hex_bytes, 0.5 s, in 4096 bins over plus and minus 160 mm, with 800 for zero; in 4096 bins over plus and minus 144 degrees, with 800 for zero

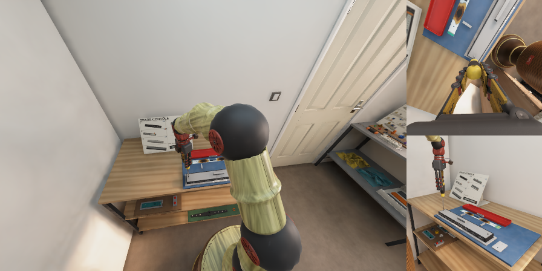R -103 672 501, 0 100 0, 66 -1 -75, 30. Camera 900, 0 67 74, 100 0 0

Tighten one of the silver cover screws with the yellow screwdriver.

80D81B804800803591FFF
